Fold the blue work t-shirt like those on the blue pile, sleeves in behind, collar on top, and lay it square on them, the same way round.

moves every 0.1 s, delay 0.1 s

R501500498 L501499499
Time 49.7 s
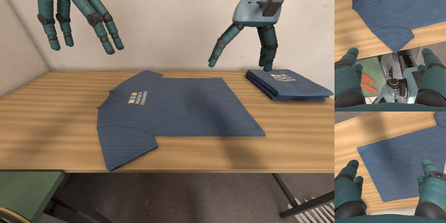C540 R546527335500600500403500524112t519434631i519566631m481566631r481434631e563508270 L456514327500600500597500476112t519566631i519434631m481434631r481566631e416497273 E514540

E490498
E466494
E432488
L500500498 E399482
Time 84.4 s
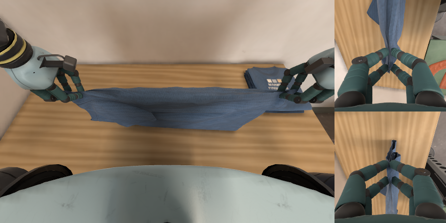C562 R585570303500599515499515401000t518490628i519506628m481508628r481492629e627546239 L433568303500599516499516401000t519507631i519491632m481490632r481507632e374541255 E500562

R498447493504499499500e457398443 L499457492503499500500
R493439494505496497500e455402455 L499458491503499500500
R485442496e461427476 L498460490503500500500
R488454496504496498500 L496463492503500500500
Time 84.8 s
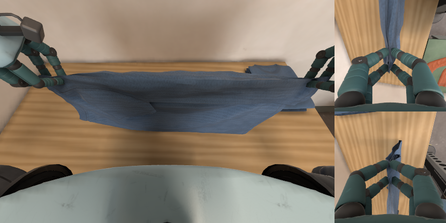C562 R586552300499598518497518402000t518490628i519506628m481508628r481492629e618521224 L433551301500598519500519402000t519507631i519491632m481490632r481507632e374534257 E500562

R496461495 L499465493503500500500
R501465493504500500500 L502466492503500500500
R503467492 L502468491503500501500e505482497
R502469491503501500500 L501469491e505478492
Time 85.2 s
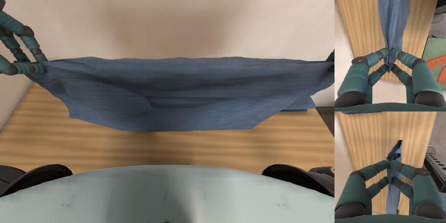C562 R585540299500598521500521402000t518490628i519506628m481508628r481492629e613512220 L433540299501598522500522402000t519507631i519491632m481490632r481507632e377530258 E500562

R500471491503500500500 L499472491502500500500e505478488
R499474492 L498474492502500500500e505480488
R500477493502500500500 L499477493502500500500e504483488
R501479493 L499479494502500500500e504484489
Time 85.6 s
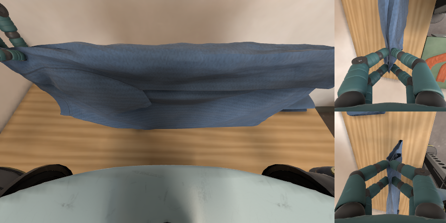C562 R585532297500597524500524403000t518490628i519506628m481508628r481492629e611510219 L433532297500597524500524403000t519507631i519491632m481490632r481507632e378523256 E500562

R501482494502500501500 L500481494502500500500e504486489
R501484495 L500484495e504488491
R500487496 L500487495e503491493
L500492497501500500500
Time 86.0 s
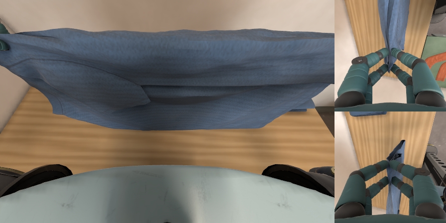C562 R585526295500597525499525403000t518490628i519506628m481508628r481492629e610509218 L433526296500597525500525403000t519507631i519491632m481490632r481507632e379519252 E500562

hold
hold
hold
hold
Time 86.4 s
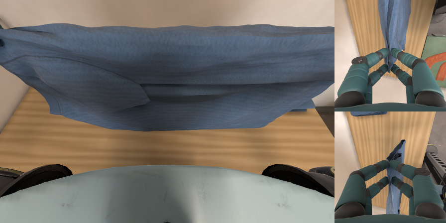C562 R585525295500597526499526403000t518490628i519506628m481508628r481492629e609508218 L433525296500597526500526403000t519507631i519491632m481490632r481507632e380518251 E500562

hold
hold
R500500498
hold
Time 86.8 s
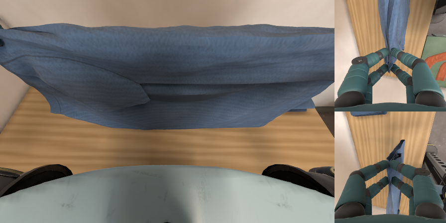C562 R585525295500597526499526403000t518490628i519506628m481508628r481492629e609508218 L433525296500597526500526403000t519507631i519491632m481490632r481507632e380518252 E500562

R501500498
hold
hold
R500499498
hold
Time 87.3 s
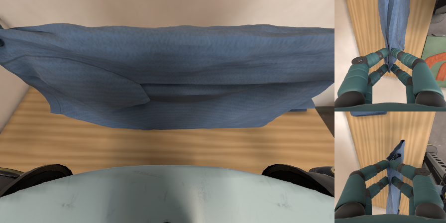C562 R585525295500597526499526403000t518490628i519506628m481508628r481492629e610508218 L433525296500597526500526403000t519507631i519491632m481490632r481507632e380518252 E500562

hold
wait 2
R500503500 L500502500
R500506501 L500506501
R500510503 L500510503501500500500
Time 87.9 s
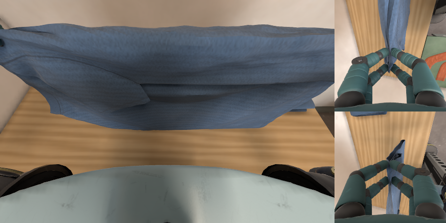C562 R585526295500597526499526403000t518490628i519506628m481508628r481492629e610508218 L433525296500597526500526403000t519507631i519491632m481490632r481507632e380518252 E500562

R500512505501500500500 L499513505e496510505
R500515508 L499515507e496512508
R499516510502500500500 L500517509501500500500e496513509
R499518513 L500518513
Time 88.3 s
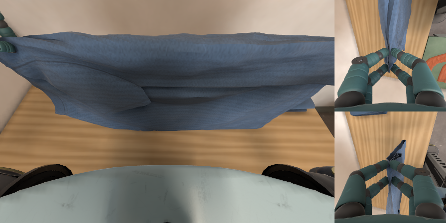C562 R585529297500597526499526403000t518490628i519506628m481508628r481492629e611509219 L433529298500596526500526404000t519507631i519491632m481490632r481507632e379520253 E500562

R499518515 L500519515502500500500
R500519518502501500500 L499519518
R500519520 L499519521502500501500
R500519523502500499500 L500518524
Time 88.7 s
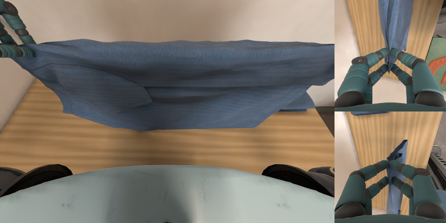C562 R585535302500596527499527404000t518490628i519506628m481508628r481492629e612510221 L433535302500596528500528404000t519507631i519491632m481490632r481507632e378523255 E500562

R500518526 L500518526502500500500
R500516529502500500500 L500516528502500500500
R500515530502500500500 L500515530
R500513530 L499513530502500500500e503498508
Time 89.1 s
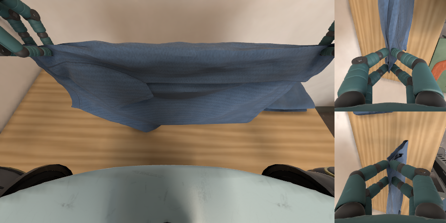C562 R585541310500596528499528404000t518490628i519506628m481508628r481492629e612509225 L433541311500596529500529404000t519507631i519491632m481490632r481507632e378525257 E500562

R500512529502500500500 L500512530e504495508
R500509528 L499510528502500500500
R500508526502500500500 L499508526
R500506524502500500500 L499506523502500500500
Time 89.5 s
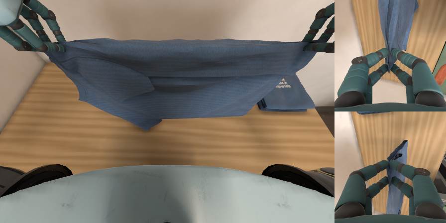C562 R585545319500596529499529404000t518490628i519506628m481508628r481492629e612506232 L433545320500595530500530405000t519507631i519491632m481490632r481507632e379524259 E500562

R500505520 L500505520
R500503514 L500503513
L500501507
hold
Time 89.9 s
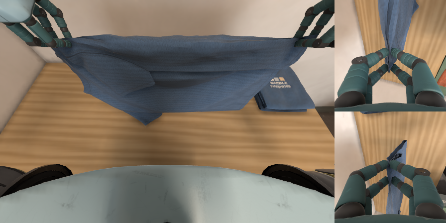C562 R585547325500595530499530405000t518490628i519506628m481508628r481492629e610504237 L433546326500595531500531405000t519507631i519491632m481490632r481507632e380523262 E500562

hold
hold
hold
hold
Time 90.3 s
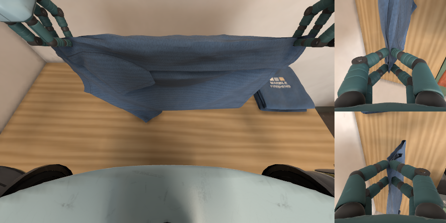C562 R585547326500595531499531405000t518490628i519506628m481508628r481492629e610504237 L433546327500595531500531405000t519507631i519491632m481490632r481507632e380523262 E500562

hold
hold
hold
hold
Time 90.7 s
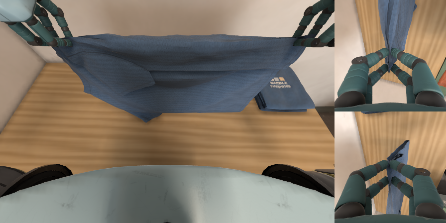C562 R585547326500595531499531405000t518490628i519506628m481508628r481492629e610504237 L433546327500595531500531405000t519507631i519491632m481490632r481507632e380523262 E500562

hold
hold
hold
hold
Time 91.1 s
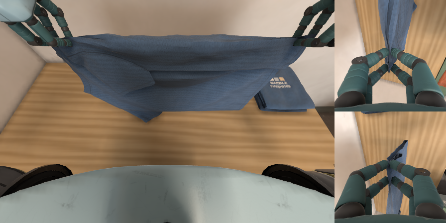C562 R585547326500595531499531405000t518490628i519506628m481508628r481492629e610504237 L433546327500595531500531405000t519507631i519491632m481490632r481507632e380523262 E500562

hold
hold
hold
hold
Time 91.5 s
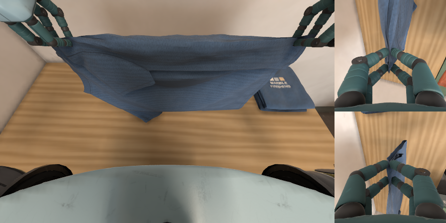C562 R585547326500595531499531405000t518490628i519506628m481508628r481492629e610504237 L433546327500595531500531405000t519507631i519491632m481490632r481507632e380523262 E500562

hold
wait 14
R500503501 L500504501
R500507504501500500500 L500508503
R500512507 L500513507501500500500
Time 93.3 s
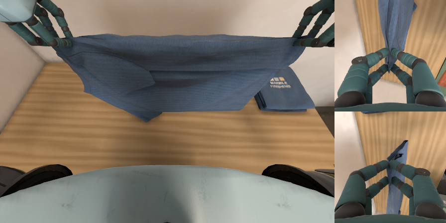C562 R585547326500595531499531405000t518490628i519506628m481508628r481492629e610504238 L433547327500595531500531405000t519507631i519491632m481490632r481507632e380523262 E500562

R500515509 L500516510
R500518512501500500500 L500518512
R500520514502500500500 L500520514501500500500
R500522516 L500522516502500500500
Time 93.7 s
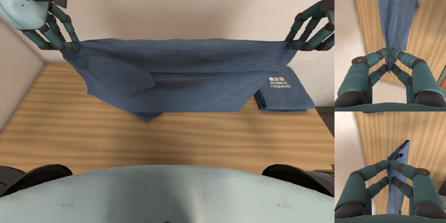C562 R585552329500595531499531405000t518490628i519506628m481508628r481492629e611504240 L433552330500595532500532405000t519507631i519491632m481490632r481507632e380524263 E500562

R500523518 L500523518
R500524520502500500500 L500524520502500500500
R501525522502500500500 L500525522502500500500
R501525524503500500500 L499525524503500500500e504501509
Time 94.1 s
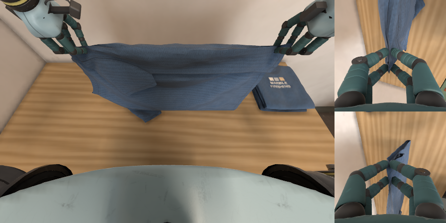C562 R585559335500595533499533405000t518490628i519506628m481508628r481492629e610504244 L433559336500594533500533406000t519507631i519491632m481490632r481507632e381526266 E500562

R501525526 L499525526
R500524527503500500500 L500524527503500500500
R500523529503500500500 L500523528503500500500
R500522531504500500500 L500522531503500500500
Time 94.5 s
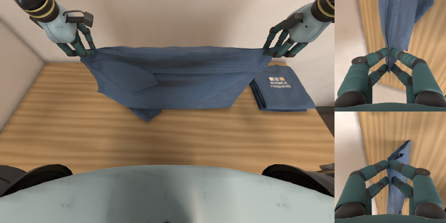C562 R585566343500594534499534406000t518490628i519506628m481508628r481492629e609504251 L433566344500594535500535406000t519507631i519491632m481490632r481507632e382526269 E500562

R500520533 L499521533503500500500
R500519534504500501500 L499519534504500500500
R500518534 L500518534
R500518533504500500500e494511530 L500518532504500500500
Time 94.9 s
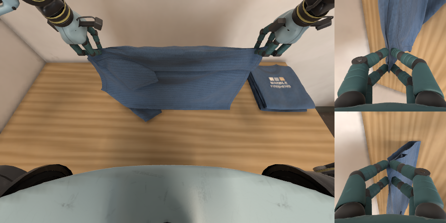C562 R585573354500593537500537407000t518490628i519506628m481508628r481492629e607505260 L433573354500593537500537407000t519507631i519491632m481490632r481507632e385527274 E500562

R500518530e496515529 L500518530
R500519528503500500500 L500519527503500500500e512502517
R500519525503500500500 L500519525503500500500e512502516
R500519523 L500519523
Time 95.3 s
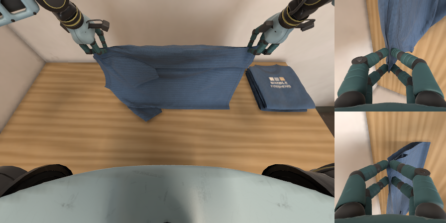C562 R585579363500592539500539408000t518490628i519506628m481508628r481492629e605508269 L433579364500592539500539408000t519507631i519491632m481490632r481507632e388528279 E500562

R500519520503500500500e496514520 L500519520503500500500
R500517518e499516518 L500518518
R500516515e500516516 L500517515
R501515512502500500500 L500515513502500500500
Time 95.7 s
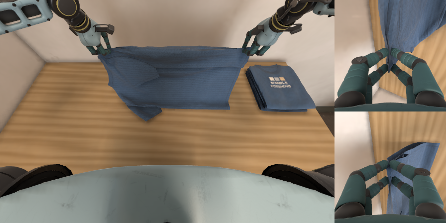C562 R585585370500591541500541409000t518490628i519506628m481508628r481492629e604512275 L433585370500591541500541409000t519507631i519491632m481490632r481507632e391528283 E500562

R501513510 L500512510
R500509506 L499508506
L499504503
R499501500
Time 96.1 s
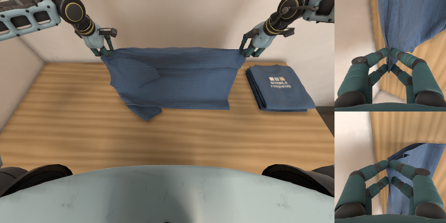C562 R585589373500591542500542409000t518490628i519506628m481508628r481492629e604515278 L433589374500591542500542409000t519507631i519491632m481490632r481507632e393530285 E500562

hold
hold
hold
hold
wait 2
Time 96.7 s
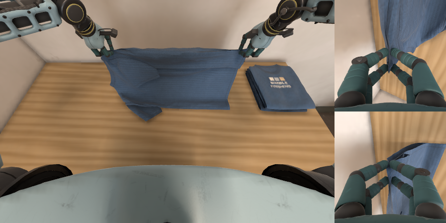C562 R585589373500591542500542409000t518490628i519506628m481508628r481492629e603516279 L433589374500591542500542409000t519507631i519491632m481490632r481507632e393530286 E500562

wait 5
R500499502501500500500 L500499501501500499500
R500499505 L500499505
R500500510502500500500 L500500509502500499500
R500500513 L500500513
R500501516503500500500 L500501516502500500500
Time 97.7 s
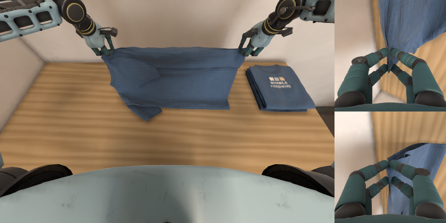C562 R585589375500590543500543410000t518490628i519506628m481508628r481492629e603516280 L433589376500590543500543410000t519507631i519491632m481490632r481507632e393531287 E500562

R500501518 L500501518503500500500
R500501519504501500500 L500502519503500500500
R500502520 L500502520504500500500
R500503520503500500500 L500503520
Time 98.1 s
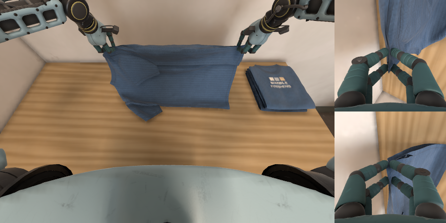C562 R585590381501589545499545411000t518490628i519506628m481508628r481492629e600518283 L434590382501589545500545411000t519507631i519491632m481490632r481507632e396531289 E500562

R500504521503500500500 L500504520503500500500
R500505520503500500500 L500505520503500500500
R500507518503500500500 L500507518503500500500
R500508516503500500500 L500507517503500500500
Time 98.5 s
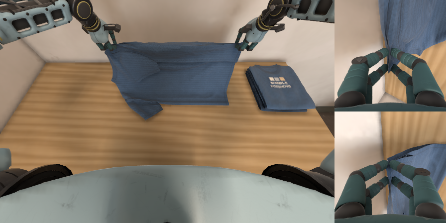C562 R585591388500588547499547412000t518490628i519506628m481508628r481492629e597521288 L434591388501588547500547412000t519507631i519491632m481490632r481507632e400533293 E500562

R500508514503500500500 L500508514503500500500
R500507512 L500507512e512504509
R499506509 L500507509
R500504506 L500504506
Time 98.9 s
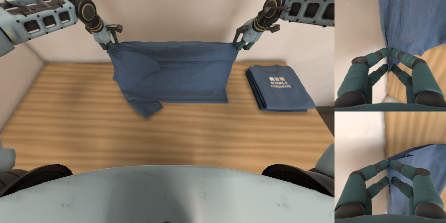C562 R585594393500587549499549413000t518490628i519506628m481508628r481492629e595524291 L434594393501587549500549413000t519507631i519491632m481490632r481507632e403535295 E500562

R500502502501500500500
hold
R500499498501500500500 L499499499501500500500
R500499498
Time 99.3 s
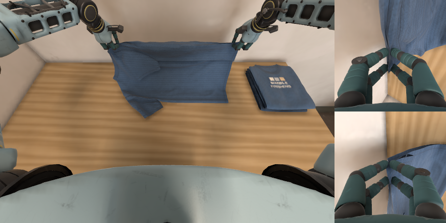C562 R585595394500587550499550413000t518490628i519506628m481508628r481492629e594525292 L434595395501587550500550413000t519507631i519491632m481490632r481507632e404535296 E500562

hold
hold
hold
L500499498
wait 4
R500499493 L500500493
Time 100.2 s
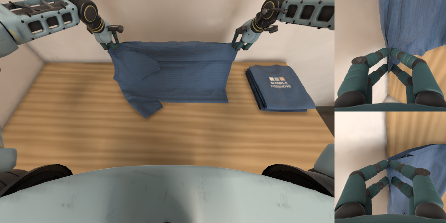C562 R585595394500586550499550414000t518490628i519506628m481508628r481492629e594525292 L434595395501586550500550414000t519507631i519491632m481490632r481507632e404536296 E500562

R500500488 L500500488500500501500
R500500482 L499500482
R499500479500500500500 L500501479
R500502476499500500500 L499502477499500500500
